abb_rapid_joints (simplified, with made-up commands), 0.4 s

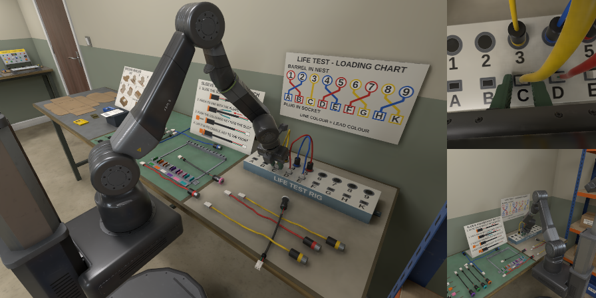R joints 20 47 89 28 19 -45, 592 -223 63, 48 -1 -88, -1 -100 1, 27. Torso joints 466. Base. Camera -145 -575 605, 65 56 -51, 64 -76 -2
MoveAbsJ [20.4,47.2,88.7,28.5,18.8,-44.8], v10, fine, tool0;
g_MoveTo 26.9;
Set_torso [466.4];
Set_base [0.0,0.0,0.0];

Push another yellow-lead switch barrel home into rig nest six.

MoveAbsJ [21.8,39.9,93.5,26.7,21.5,-44.1], v150, fine, tool0;
g_MoveTo 36.4;
Set_base [0.1,-0.1,0.0];
